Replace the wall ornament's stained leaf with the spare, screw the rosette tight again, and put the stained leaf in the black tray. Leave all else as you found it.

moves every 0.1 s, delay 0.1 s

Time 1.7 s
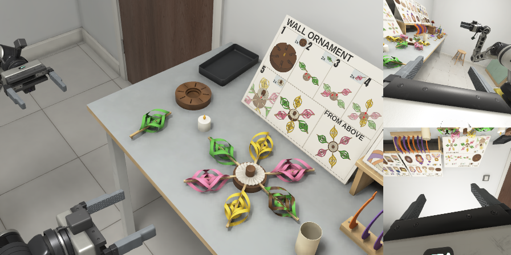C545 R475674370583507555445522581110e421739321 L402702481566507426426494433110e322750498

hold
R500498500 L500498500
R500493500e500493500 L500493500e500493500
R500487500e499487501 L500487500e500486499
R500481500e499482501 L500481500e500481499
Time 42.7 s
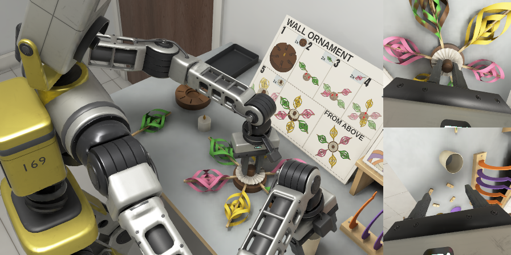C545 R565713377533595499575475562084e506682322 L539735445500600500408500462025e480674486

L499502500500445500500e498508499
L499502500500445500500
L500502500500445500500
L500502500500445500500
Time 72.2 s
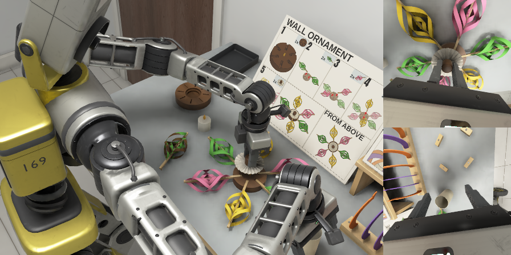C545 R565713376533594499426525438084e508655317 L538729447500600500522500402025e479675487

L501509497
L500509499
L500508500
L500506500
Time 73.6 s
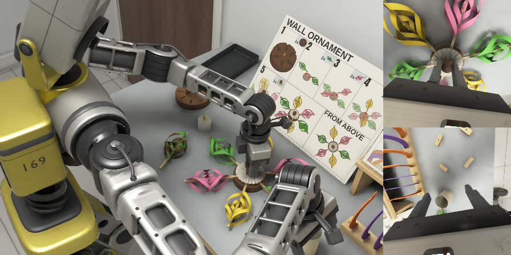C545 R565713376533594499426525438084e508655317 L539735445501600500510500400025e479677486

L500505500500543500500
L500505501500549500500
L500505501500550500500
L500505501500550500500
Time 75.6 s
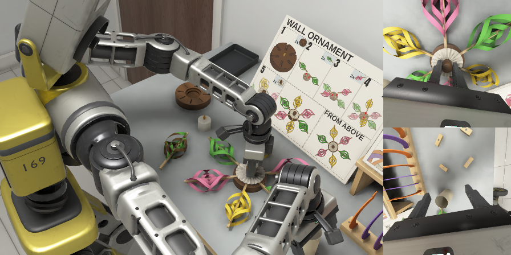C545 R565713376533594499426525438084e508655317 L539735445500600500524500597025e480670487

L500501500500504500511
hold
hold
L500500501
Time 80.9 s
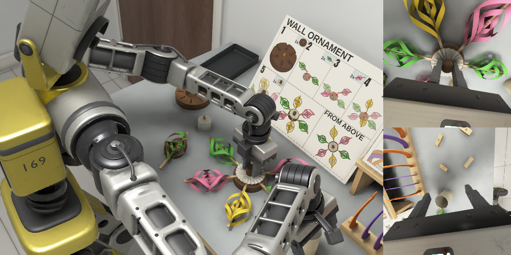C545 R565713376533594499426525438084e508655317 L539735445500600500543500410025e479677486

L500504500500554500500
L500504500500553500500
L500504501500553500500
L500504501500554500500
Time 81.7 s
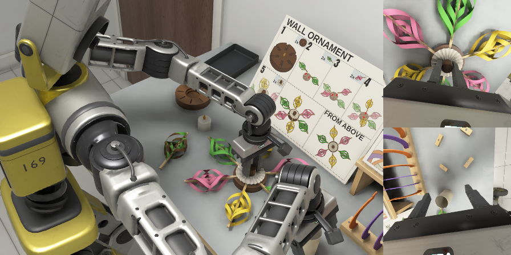C545 R565713376533594499426525438084e508655317 L539735445500600499408500460025e480674487

L500504501500553500500
L500504501500554500500
L500504501500554500500
L500504501500553500500
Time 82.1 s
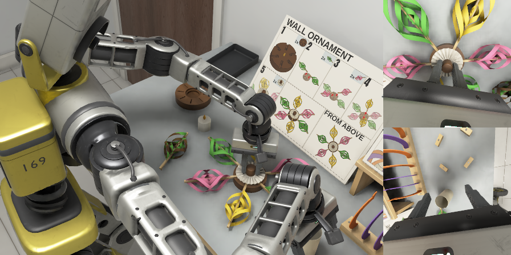C545 R565713376533594499426525438084e508655317 L539735445500600499408500538025e480672487

L500504501500553500500
L500504501500554500500
L500504501500554500500e500502499
L500504501500553500500e500503499
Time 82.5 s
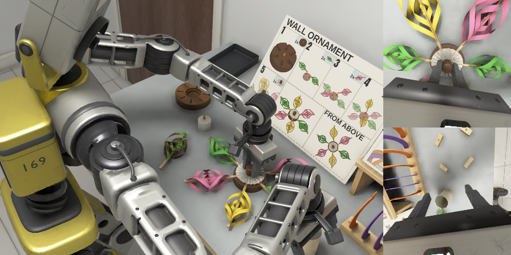C545 R565713376533594499426525438084e508655317 L539735445499600499463500593025e480671487

L500504501500551500500
L500504501500539500500
L500504500500525500500
L500502500500512500500
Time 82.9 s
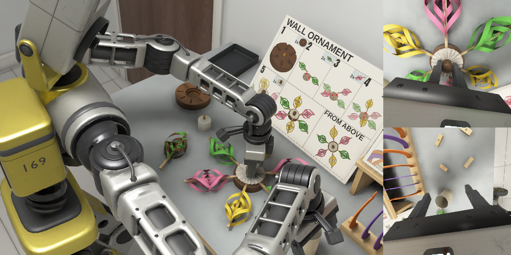C545 R565713376533594499426525438084e508655317 L539735445499600500521500598025e480671486

L500500500500504500510
hold
hold
hold
L500500500500496500500
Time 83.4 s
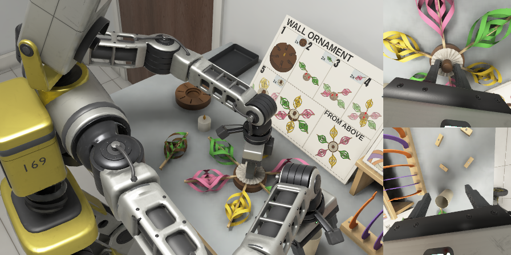C545 R565713376533594499426525438084e508655316 L539735445499600500524500597035e480671487

L500500500500478500500
L500500500500459500500
L500500500500450500500
L500500500500448500500
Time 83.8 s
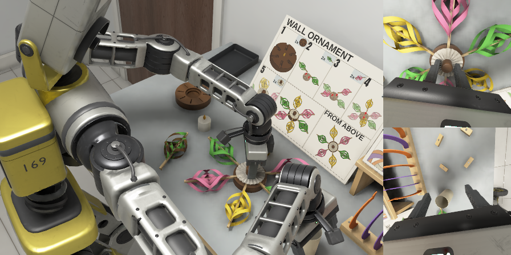C545 R565713376533594499426525438084e508655316 L539735445499600500482500598035e480671487

L500500500500447500500
L500500500500447500500
L500500500500448500500
L500500500500448500500
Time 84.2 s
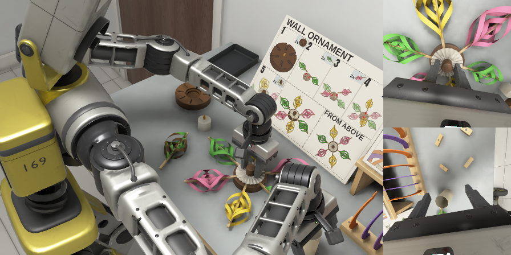C545 R565713376533594499426525438084e508655316 L539735445500600499417500556035e480672487

L500500500500448500500e498506500
L500500500500448500500
L500501500501448500500
L500501500501447500500
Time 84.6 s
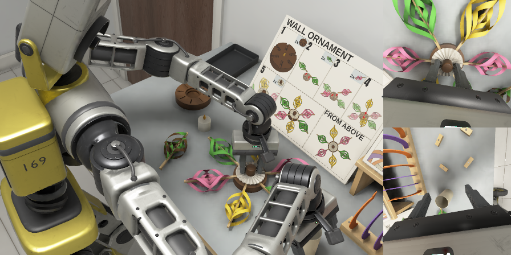C545 R565713376533594499426525438084e508655317 L539735446500600499402500481035e480674487

L500500500500447500500
L500500500500448500500
L500500500500448500500
L500500500500448500500
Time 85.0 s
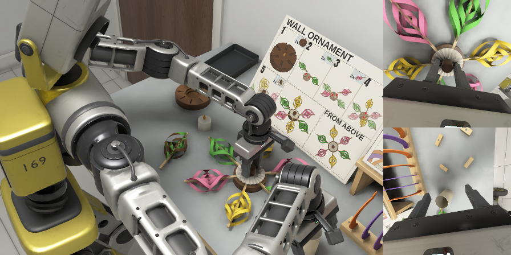C545 R565713376533594499426525438084e508655317 L539735445500600500445500417035e479675486

L500500501500448500500e498508499
L500500500500448500500
L500500500501448500500
L500500500501448500500
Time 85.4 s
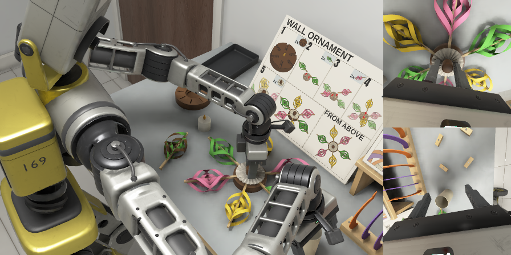C545 R565713376533594499426525438084e508655317 L539735446500600500520500402035e479678486

L500500500500447500500
L500500500500447500500
L500500499500448500500
L500500500500448500500
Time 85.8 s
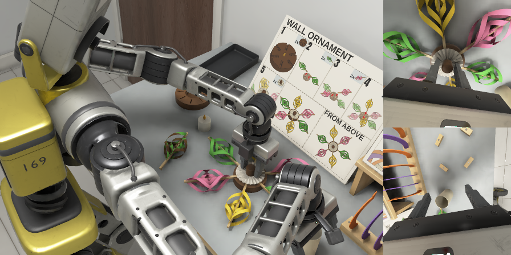C545 R565713376533594499426525438084e508655317 L539735446500600500584500446035e478679485

L500500500500448500500
L500500500501448500500
L500501499500448500500
L500500500500451500500e497508496
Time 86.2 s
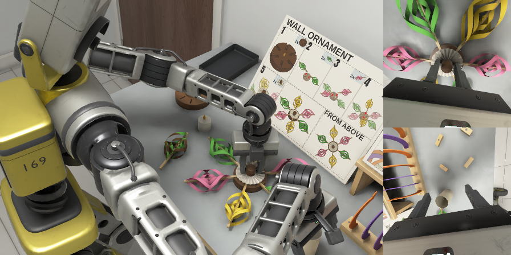C545 R565713376533594499426525438084e508655317 L539735446500600500598500522035e478681484

L500500501500470500500
L500500500500489500500
L500500500
hold
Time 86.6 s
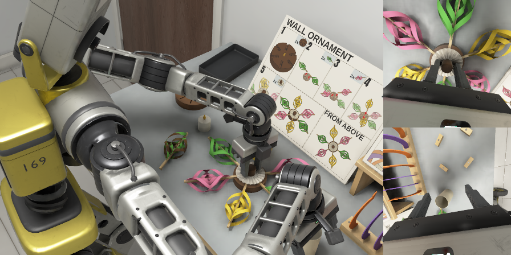C545 R565713376533594499426525438084e508655317 L539735446500600500583500556035e477683483

L500500500500501500465
hold
hold
hold
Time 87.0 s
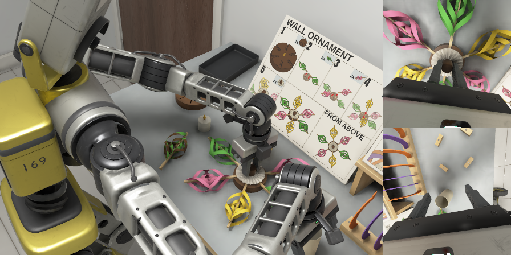C545 R565713376533594499426525438084e508655316 L539735445500600500583500556025e477683483

L500500500500501500500
L500502500500508500500
L500504500500517500500
L500504500500532500500
L500504500500546500500
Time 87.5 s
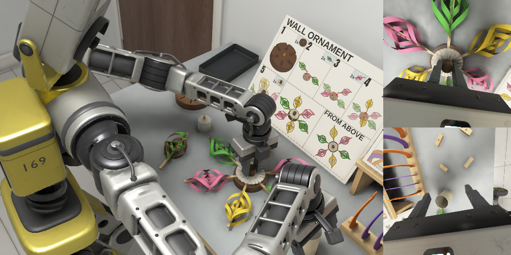C545 R565713376533594499426525438084e508655317 L539735445500600500592500539025e477682483

L500504500500553500500
L500504500500554500500
L500504500500554500500
L500504500500554500500
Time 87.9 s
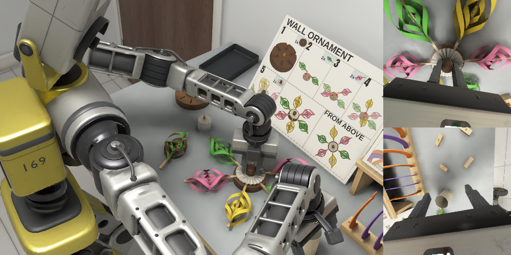C545 R565713376533594499426525438084e508655317 L539735445500600500593500463025e478679485

L500504500500554500500
L500504500500554500500
L500505500500554500500
L500505500500554500500
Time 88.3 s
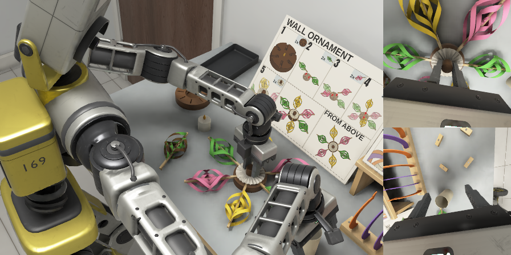C545 R565713376533594499426525438084e508655317 L539735445500600500537500407025e479677486

L500505500500554500500
L500505500500554500500
L500505501500554500500e499501502
L500505501500554500500e499502501
